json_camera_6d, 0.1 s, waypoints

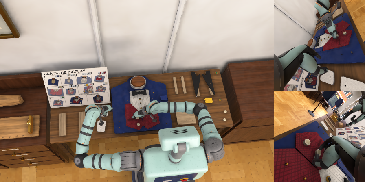R 4 186 1968, -8 36 93, -99 6 -12, 7, tips 15 25 90, 15 52 92, 5 38 54. L -186 143 1855, -3 40 91, -72 62 -30, 21, tips 13 -16 105, 13 -62 106, 6 -36 62. Base. Camera 2761, 3 -40 -91
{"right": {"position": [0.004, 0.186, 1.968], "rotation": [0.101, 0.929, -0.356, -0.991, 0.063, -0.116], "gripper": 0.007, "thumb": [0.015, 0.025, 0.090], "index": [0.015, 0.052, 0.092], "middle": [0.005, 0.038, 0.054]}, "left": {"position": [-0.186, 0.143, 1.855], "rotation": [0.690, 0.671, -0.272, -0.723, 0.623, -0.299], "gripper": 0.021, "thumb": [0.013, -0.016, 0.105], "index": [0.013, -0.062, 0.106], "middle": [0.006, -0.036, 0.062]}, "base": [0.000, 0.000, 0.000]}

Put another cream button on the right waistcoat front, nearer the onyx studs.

{"right": {"position": [0.004, 0.186, 1.969], "rotation": [0.101, 0.929, -0.355, -0.991, 0.064, -0.116], "gripper": 0.000, "thumb": [0.015, 0.027, 0.089], "index": [0.015, 0.048, 0.090], "middle": [0.005, 0.037, 0.054]}, "left": {"position": [-0.186, 0.143, 1.855], "rotation": [0.699, 0.663, -0.268, -0.714, 0.631, -0.304], "gripper": 0.021, "thumb": [0.012, -0.016, 0.105], "index": [0.013, -0.062, 0.106], "middle": [0.006, -0.036, 0.062]}, "base": [0.000, -0.001, 0.000]}
